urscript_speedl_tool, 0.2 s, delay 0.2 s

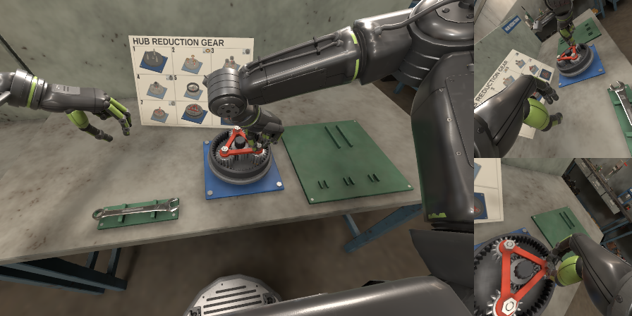R 61 378 365, 0 100 -1, 83 1 55, 10, tips 12 32 124, 23 57 125, 7 58 125, -10 43 56, -22 42 51. L -290 313 340, 16 98 8, -86 18 -48, 26, tips 15 -27 124, 23 -67 126, 6 -67 125, -10 -40 66, -21 -39 59. Base. Head -9 50. Camera 484, 0 77 64, 100 0 0

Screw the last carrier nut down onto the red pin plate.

speedl(in_tool([0.001, 0.000, -0.006, 0.00, 0.00, 0.00]), a=5) # right
rq_move(233) # right
set_thumb([-0.040, -0.085, 0.025]) # right
set_index([0.005, 0.030, 0.010]) # right
set_middle([0.005, 0.038, 0.014]) # right
set_ring([0.000, 0.000, 0.000]) # right
set_little([0.000, 0.000, 0.000]) # right
speedl(in_tool([0.000, 0.000, 0.000, 0.00, 0.00, 0.00]), a=5) # left
rq_move(187) # left
set_thumb([0.000, 0.000, 0.000]) # left
set_index([0.000, 0.000, 0.000]) # left
set_middle([0.000, 0.000, 0.000]) # left
set_ring([0.000, 0.000, 0.000]) # left
set_little([0.000, 0.000, 0.000]) # left
set_base([0.000, 0.000, 0.00])
set_head([0.00, 0.00])
